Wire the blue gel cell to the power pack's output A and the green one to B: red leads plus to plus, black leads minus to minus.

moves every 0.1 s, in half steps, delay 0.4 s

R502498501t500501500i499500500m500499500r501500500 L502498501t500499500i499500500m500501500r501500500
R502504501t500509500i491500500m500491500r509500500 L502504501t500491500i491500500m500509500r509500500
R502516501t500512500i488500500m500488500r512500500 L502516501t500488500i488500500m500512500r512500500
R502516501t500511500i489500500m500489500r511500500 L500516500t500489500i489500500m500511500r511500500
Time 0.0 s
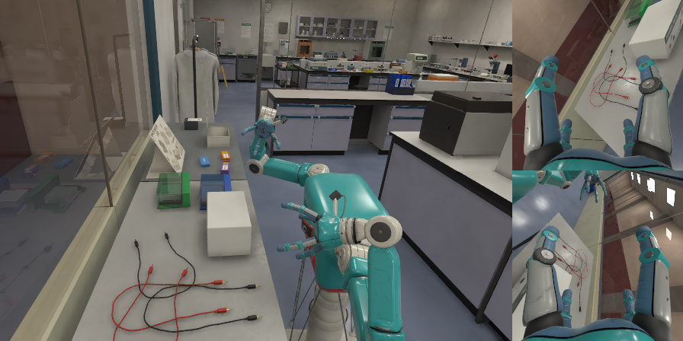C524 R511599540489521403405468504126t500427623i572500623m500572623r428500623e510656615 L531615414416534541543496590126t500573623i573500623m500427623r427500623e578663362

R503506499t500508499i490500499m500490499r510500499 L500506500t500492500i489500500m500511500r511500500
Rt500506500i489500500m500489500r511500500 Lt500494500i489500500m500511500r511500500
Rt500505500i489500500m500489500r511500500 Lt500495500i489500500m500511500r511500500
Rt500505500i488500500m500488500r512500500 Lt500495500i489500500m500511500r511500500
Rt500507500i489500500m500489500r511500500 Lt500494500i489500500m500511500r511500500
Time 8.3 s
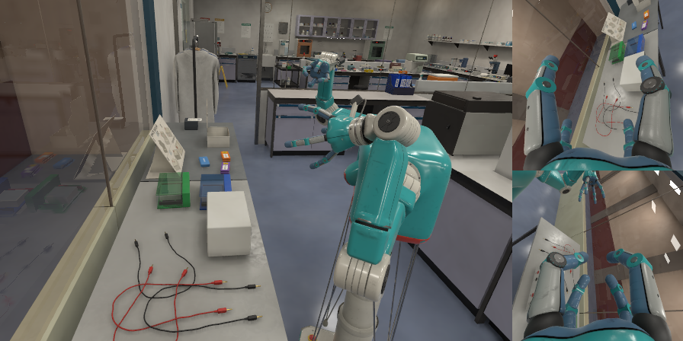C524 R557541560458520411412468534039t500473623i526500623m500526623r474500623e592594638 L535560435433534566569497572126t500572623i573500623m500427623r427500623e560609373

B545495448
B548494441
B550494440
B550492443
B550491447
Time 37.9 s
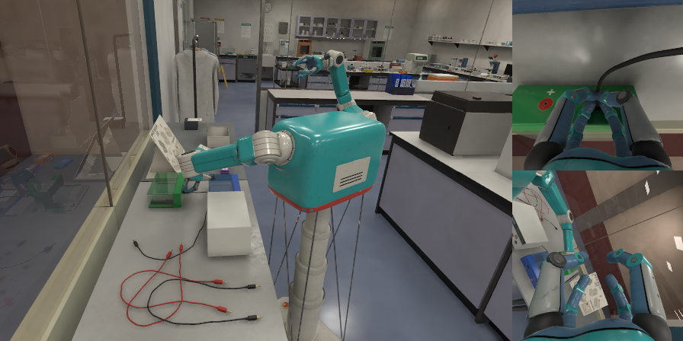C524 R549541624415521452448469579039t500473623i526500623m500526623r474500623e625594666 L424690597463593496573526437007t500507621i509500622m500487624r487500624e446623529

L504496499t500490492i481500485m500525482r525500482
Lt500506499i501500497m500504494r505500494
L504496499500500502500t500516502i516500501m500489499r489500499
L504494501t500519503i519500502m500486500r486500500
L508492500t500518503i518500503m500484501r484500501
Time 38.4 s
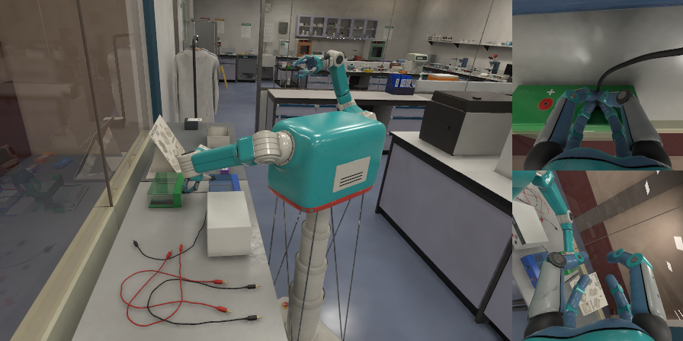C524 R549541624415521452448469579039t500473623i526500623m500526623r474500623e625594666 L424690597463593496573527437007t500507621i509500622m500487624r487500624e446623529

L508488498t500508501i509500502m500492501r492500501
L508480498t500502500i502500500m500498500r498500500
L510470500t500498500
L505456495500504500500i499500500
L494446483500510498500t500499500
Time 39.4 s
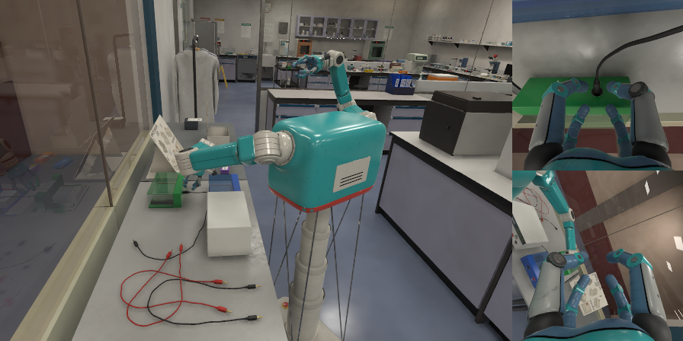C524 R549541624415521452448469579039t500473623i526500623m500526623r474500623e625594666 L426680596462593497571527435040t500526623i527500623m500473623r473500623e443619526

L421492425500534498500e492466426
L423496424500534498500e497472433
L425500422500534498500
L430502427500534498500
L439506437500534498500
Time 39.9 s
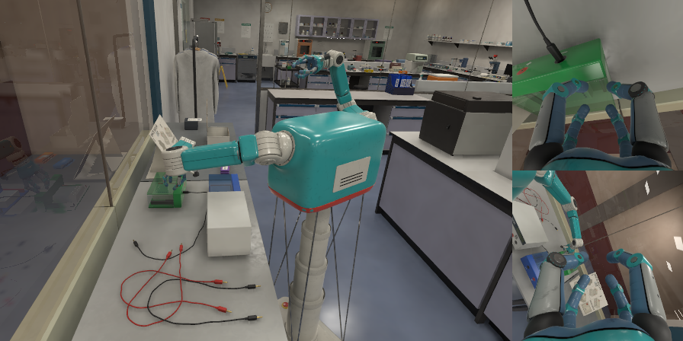C524 R549541624415521452448469579039t500473623i526500623m500526623r474500623e625594666 L407673579465593507550525417040t500526623i526500623m500473623r473500623e437610505

L457510453500530498500
L476512469500524498500
L490508484500514500500
hold
hold
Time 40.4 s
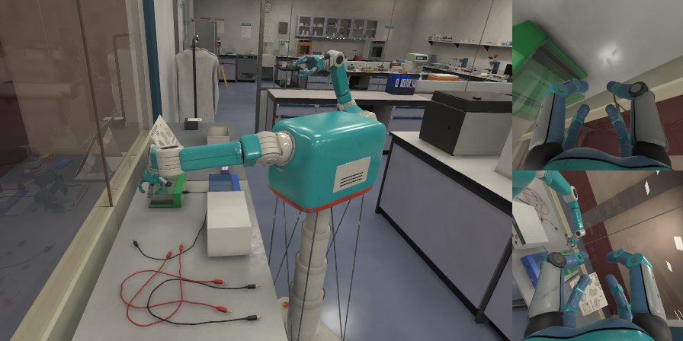C524 R549541624415521452448469579039t500473623i526500623m500526623r474500623e625594666 L388674559471594517521524405040t500526623i526500623m500473623r473500623e437604489

hold
B496500501
B484500504
B470500508
B458500511
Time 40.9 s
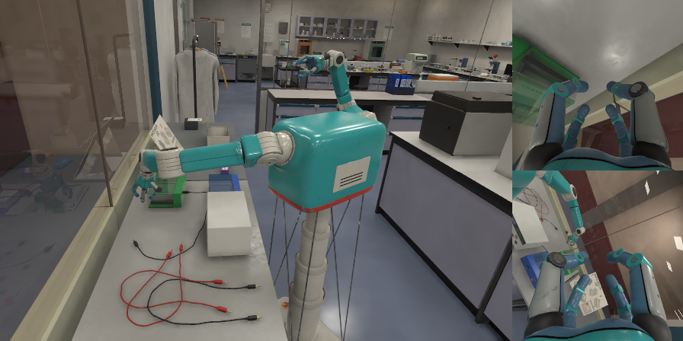C524 R549541624415521452448469579039t500473623i526500623m500526623r474500623e625594666 L384676555473594520510524403040t500526623i526500623m500473623r473500623e438605487

B451500514
B450500516
B456500515
B467501513
B482501509
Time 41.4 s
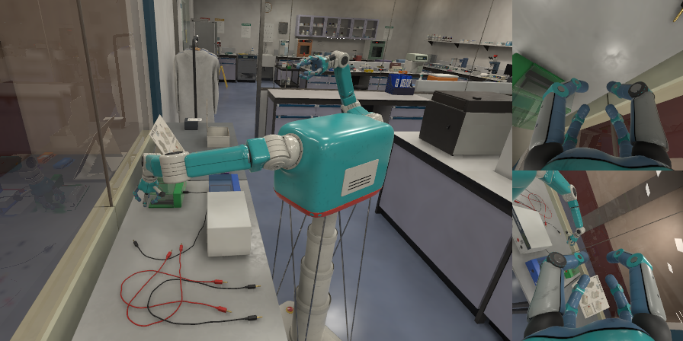C524 R554541617415521451447469579039t500473623i526500623m500526623r474500623e630593658 L390676546473594520512523403040t500526623i526500623m500473623r473500623e446604476

hold
hold
hold
hold
hold
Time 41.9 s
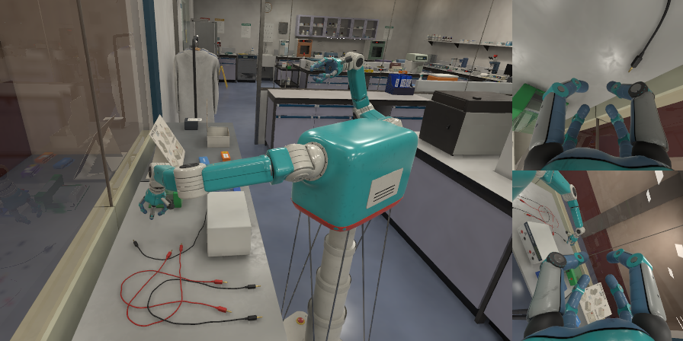C524 R566540597417520448444468577039t500473623i526500623m500526623r474500623e638594644 L404675521472594519515524404040t500526623i526500623m500473623r473500623e460605456

hold
hold
L492498489500508500500 B500500500
L484498472500518500500
L471500455500524498500
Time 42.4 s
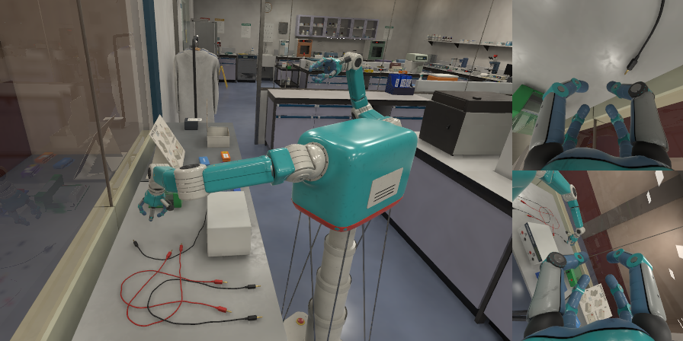C524 R565541597417521447444468576039t500473623i526500623m500526623r474500623e638594644 L404676519472594519516524404040t500526623i526500623m500473623r473500623e461605455

L461504444498528498500
L458510443498528498500
L465516444498526498500
L476520460500518500500
L488522478500510500500
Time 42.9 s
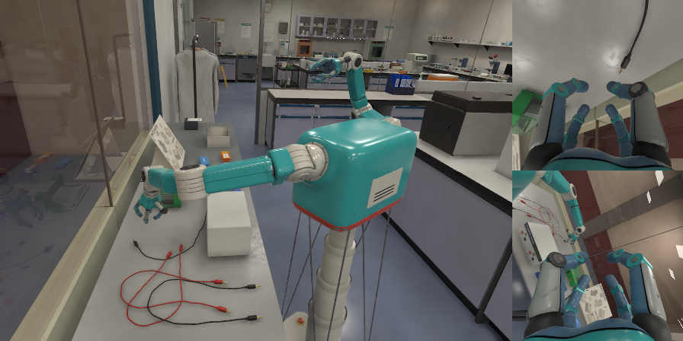C524 R565541597417521447444468576039t500473623i526500623m500526623r474500623e638594644 L400676514475595521505523403040t500526623i526500623m500473623r473500623e461605454

L497516493
hold
hold
hold
L502512498
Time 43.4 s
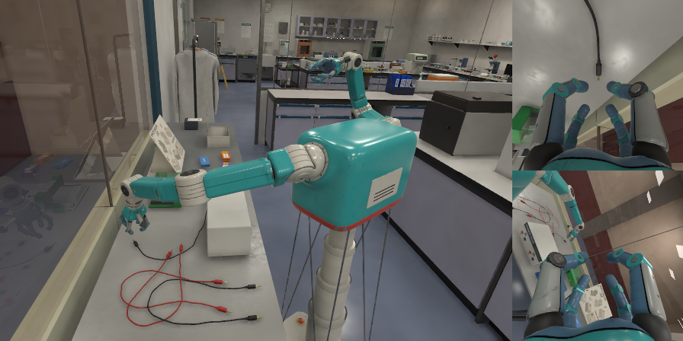C524 R565541597418521447443469576039t500473623i526500623m500526623r474500623e638594644 L392682503481595524486522403040t500526623i526500623m500473623r473500623e462609454

L501532496
L503552495
L505560495
L505554495
L501540496
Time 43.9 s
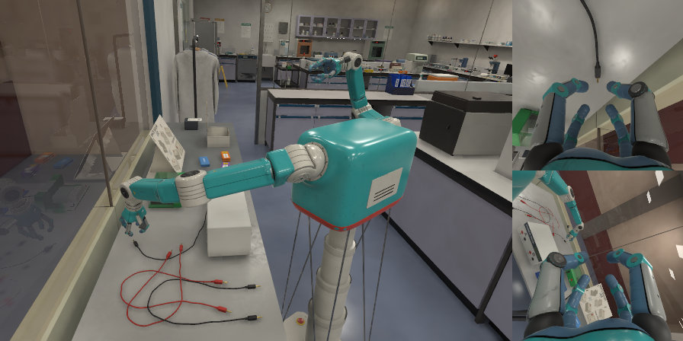C524 R565541598417521447443469576039t500473623i526500623m500526623r474500623e638594644 L392684502481595524486522403040t500526623i526500623m500473623r473500623e462611455

L500526498
L502516500
L502506500
hold
hold
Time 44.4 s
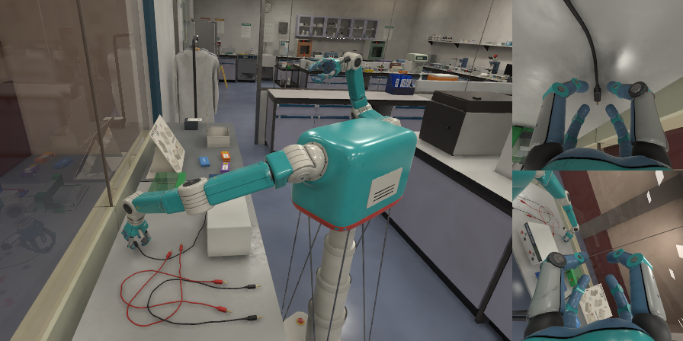C524 R565541598418521447443469576039t500473623i526500623m500526623r474500623e638594644 L393698501481595524486522403040t500526623i526500623m500473623r473500623e463619460

L500504502t500497500i496500500m500503500r504500500
Li495500500m500504500r505500500
L499504504t500497500m500504500
Lt500497501i496500500m500504500r505500500
L501504504i496500500m500504500r505500500
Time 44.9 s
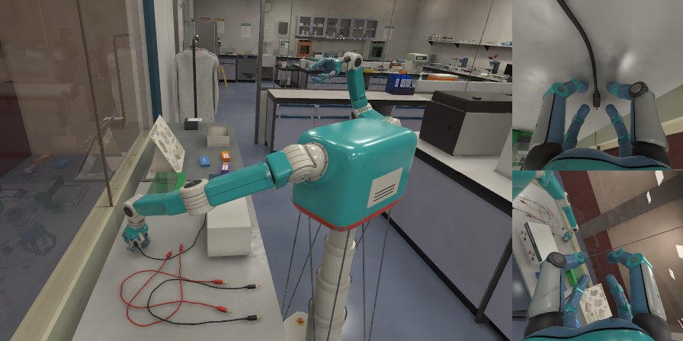C524 R565541598417521447444469576039t500473623i526500623m500526623r474500623e638594644 L393700501481595524486521403039t500525623i526500623m500473623r473500623e464621461

Lt500498501m500504500r505500500
L502504502t500497501i496500500m500504500r505500500
L502506502502502500500t500497501i496500500m500504500r505500500
Lt500497501m500504500r505500500
Lt500497501i497500501m500505500r505500500
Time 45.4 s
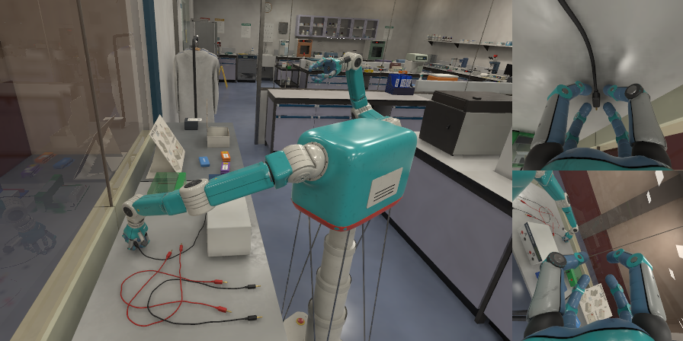C524 R565541598417521447444469576039t500473623i526500623m500526623r474500623e638594644 L392700502481595524486521403029t500520622i520500623m500478623r479500623e463621462

Lt500497501i497500501m500500501r501500500
Lt500497501i501500501m500499500
Lt500499500i500500501m500502499r503500499
L502502500t500493495i488500493m500516492r517500491
L502492500t500485490i476500484m500528483r528500482
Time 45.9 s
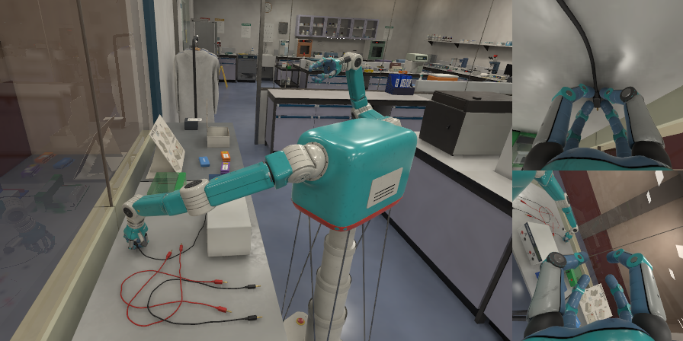C524 R565541598417521447444469576039t500473623i526500623m500526623r474500623e638594644 L392700502481595524485522403017t500513622i515500622m500483623r485500624e464622462

L502480500t500478484i468500475m500534475r534500473
L502468498t500480486i471500477r533500474
L502462498t500486491i479500486m500526484r527500482
L502462500t500488493i480500488m500524485r525500484
L500468500i480500487e496474489
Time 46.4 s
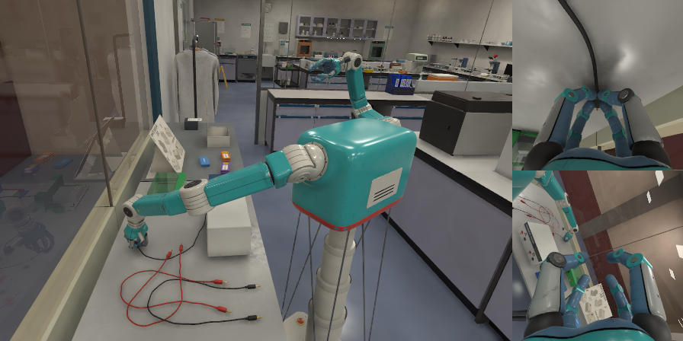C524 R564541598418521447443469576039t500473623i526500623m500526623r474500623e638594644 L392700502481595524485522404010t500509621i510500621m500485623r487500623e464621462

L500480498
hold
hold
L502498500
L502498498
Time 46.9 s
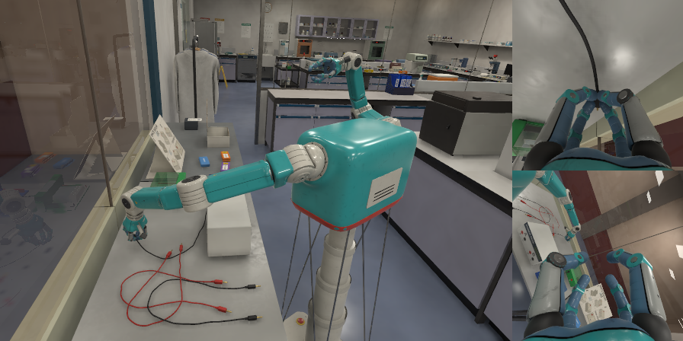C524 R565541598418521447443469576039t500473623i526500623m500526623r474500623e638594644 L392691502481595524485522404009t500508621i509500621m500486623r487500623e463615458

L502498487500506500500
L503500473500514502500
L505506454500520502500
L507508442502522500500
L506512436502522500500
L507516440500520502500
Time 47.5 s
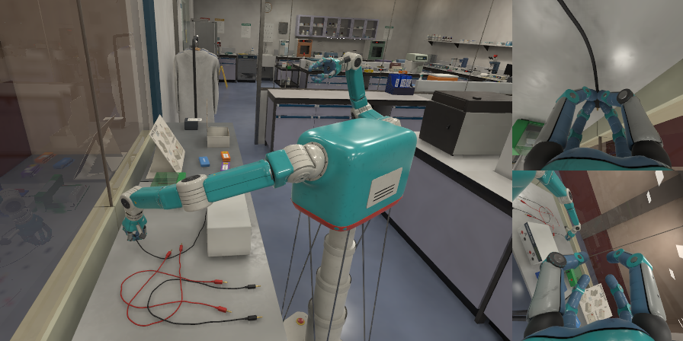C524 R565541598418521447443469576039t500473623i526500623m500526623r474500623e638594644 L392691500482595525482522404009t500508621i509500621m500486623r487500623e463615457

L507520454500514502500
L504520467500510500500
L502520481
L503516493500502500500
L504510497
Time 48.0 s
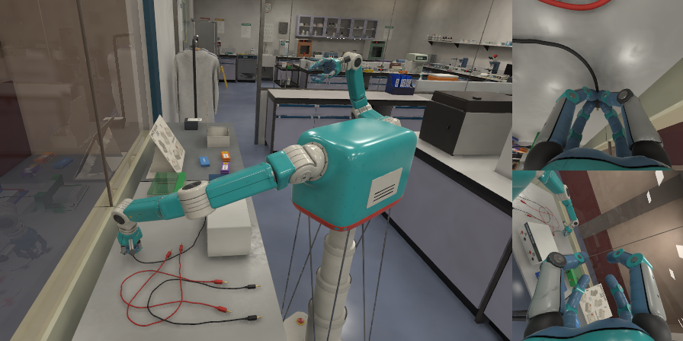C524 R565541598418521447443469576039t500473623i526500623m500526623r474500623e638594644 L394695485486595529464522409009t500508621i509500621m500486623r487500623e465617450

hold
L500496500
hold
hold
hold
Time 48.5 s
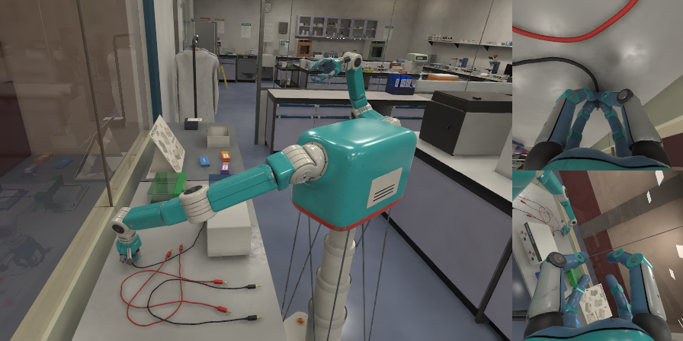C524 R565541598418521447443469576039t500473623i526500623m500526623r474500623e638594644 L395700482488595529461522411009t500508621i509500621m500486623r487500623e466620451

Lt500490493i483500488m500522486r523500485
Lt500501498i496500496m500509494r509500494
L500496498t500514501i512500501m500494499r493500499
L500494498t500517502i517500502m500488500r487500500
L502494500502500500500t500517503i519500503m500486501r485500501
L502492500t500508501i511500501m500490501r489500501
L502486498i504500500m500496500r496500500
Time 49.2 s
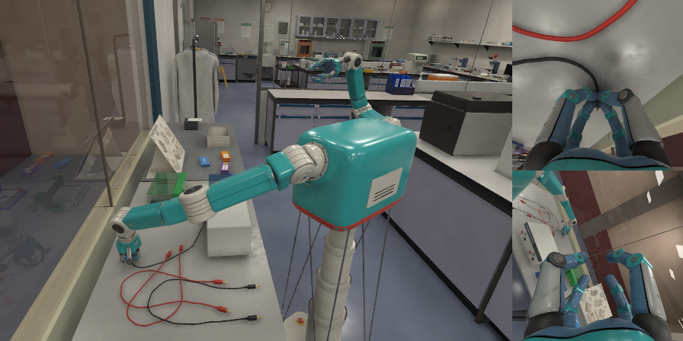C524 R565541598418521447443469576039t500473623i526500623m500526623r474500623e638594644 L395700482488595529461522411010t500509621i509500621m500486623r487500623e466620451

L502476498m500499500
L508460500500502500500
L519446504500504500500
L541440512500510500500
L565444520500516500500e512432445
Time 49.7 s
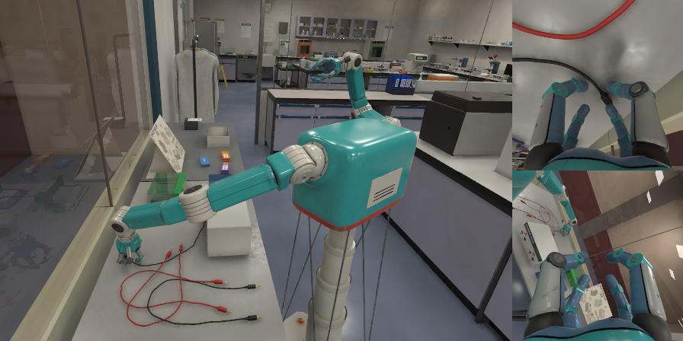C524 R565541598418521447443469576039t500473623i526500623m500526623r474500623e638594644 L395698482488595530461523411040t500527623i527500623m500473623r473500623e466619450

L582454525500520500500e515428450
L595464528500522498500
L600472532500522498500
L600478532500522498500
L593484529500520498500
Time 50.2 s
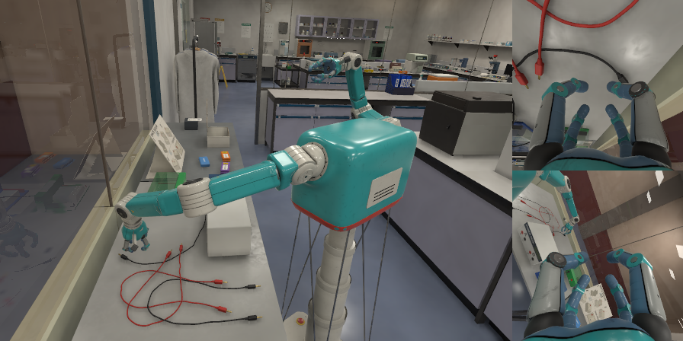C524 R565541597418521447443469576039t500473623i526500623m500526623r474500623e638594644 L403685485489595530454522414040t500527623i527500623m500473623r473500623e468606438

L580488525500518500500
L561498519500514500500
L541508512500508498500
L522508506
L506502501502502500500
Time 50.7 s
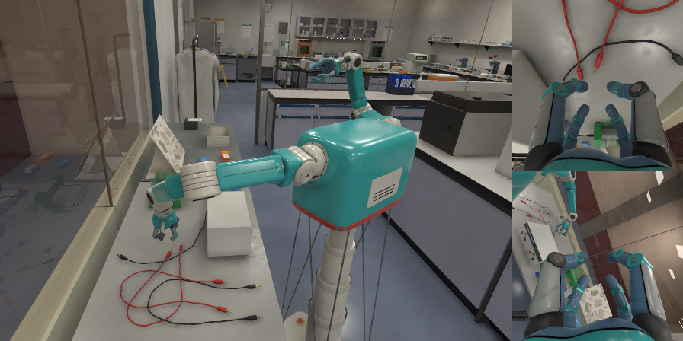C524 R565541598418521447443469576039t500473623i526500623m500526623r474500623e638594644 L429679493496595531438522424040t500527623i527500623m500473623r473500623e472591430

hold
hold
L498510500500496500500
L496526503498492500500
L495540505500492500500
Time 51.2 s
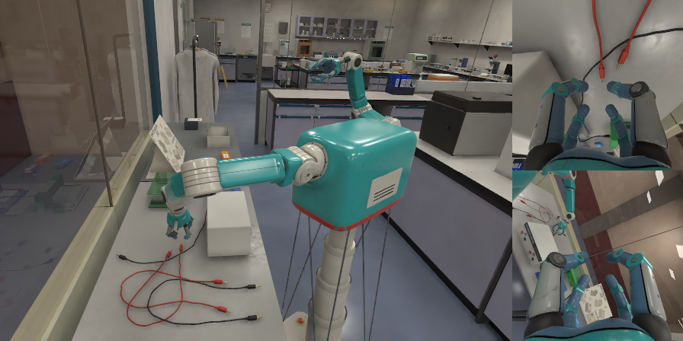C524 R565541598418521447443469576039t500473623i526500623m500526623r474500623e638594644 L439680497498595531433522429040t500527623i527500623m500473623r473500623e472589429

L493548503500492500500
L494554503500492500500
L494552503500492500500
L496544503
L498532500
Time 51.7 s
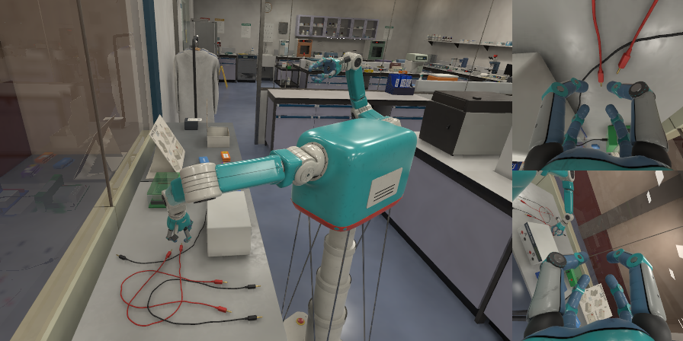C524 R565541598417521447443469576039t500473623i526500623m500526623r474500623e638594644 L438685497497595531436522426040t500527623i527500623m500473623r473500623e472594430

L500520500
L500512500
L500506500
Lt500501501
L502502500500498500500t500499500i497500499m500503499r504500499
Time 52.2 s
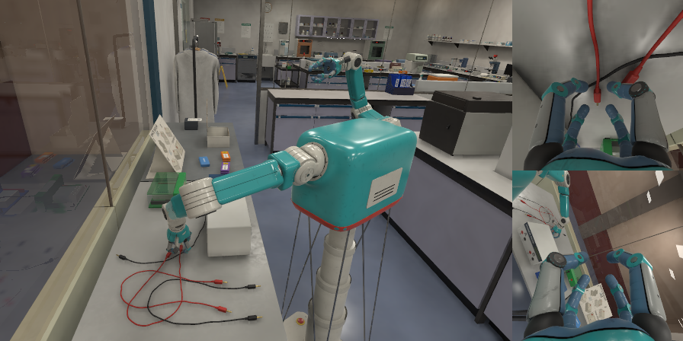C524 R565541598417521447443469576039t500473623i526500623m500526623r474500623e638594644 L436698498496595531440522423040t500527623i527500623m500473623r473500623e471606432

Lt500496499i492500498m500509498r509500498
Lm500508498
Lt500499501i499500501m500501501r501500501
Lt500499502i499500502m500501502r501500502
Lt500499502i499500502m500501502r502500502
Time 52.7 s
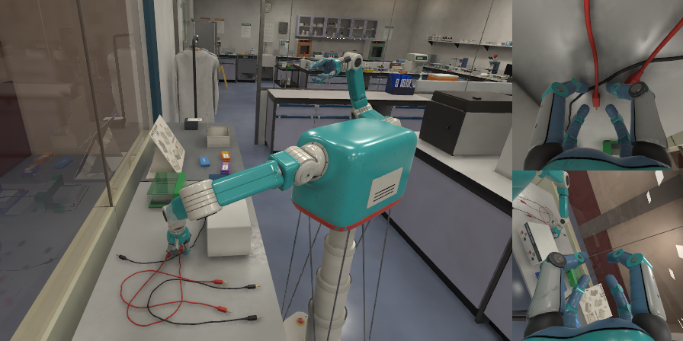C524 R565541598417521447444469576039t500473623i526500623m500526623r474500623e638594644 L436700498495595530440522423039t500525622i526500623m500473623r473500623e471607433

L502500500t500498502i497500501m500504501
Lt500496501i495500500m500505500r506500500
Lt500496501i495500500m500506500r506500500
Lt500495500i495500500m500506500r506500500
Lt500495500i495500500m500506500r506500500
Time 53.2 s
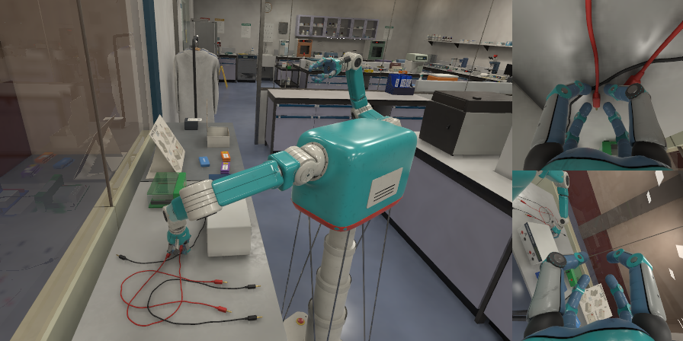C524 R565541597417521447443469576039t500473623i526500623m500526623r474500623e638594644 L436700498495595530440521423028t500521623i521500623m500479623r480500623e471607433

Lt500495500i494500500m500501499r501500499
Lt500495500i494500500m500500499
Lt500499500i493500500
Li493500499
Lt500494497i490500495m500510496r510500496
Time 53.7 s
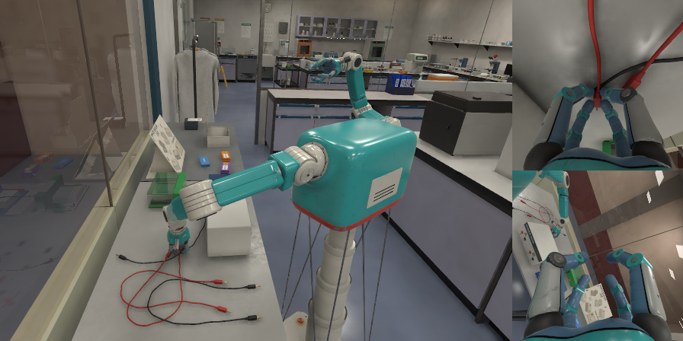C524 R565541598418521447443469576039t500473623i526500623m500526623r474500623e638594644 L436700498495595530440522423016t500514623i515500624m500485624r485500624e471607433

Lt500484491i478500485m500523487r522500487
Lt500477485i468500474m500532478r532500477
Lt500480486i471500476m500529479r529500479
L500500500t500482487i470500476m500530478r530500478
Lt500482487m500531477r531500477
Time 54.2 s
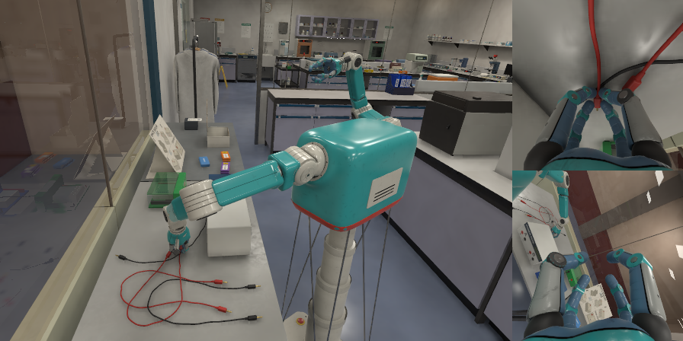C524 R565541597417521447444469576039t500473623i526500623m500526623r474500623e638594644 L436700498495595530440522423013t500511623i511500625m500484623r485500623e471607433

L500500500t500481486i471500476m500532476r532500476
L500502500i471500475m500533475r533500475
hold
hold
L502504500
